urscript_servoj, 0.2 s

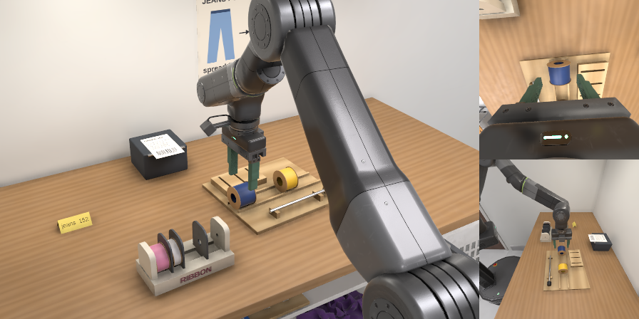R joints 40 62 55 0 62 -99, 522 -468 89, 0 0 -100, 86 -51 0, 70. Torso joints 481. Camera 60 507 737, 38 -79 -49, -90 -44 1
servoj([0.6939, 1.0873, 0.9668, 0.0057, 1.0849, -1.7364])
rq_move(93)
set_torso([0.481])

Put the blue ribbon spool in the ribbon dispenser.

servoj([0.6930, 1.1075, 0.9695, 0.0058, 1.0621, -1.7357])
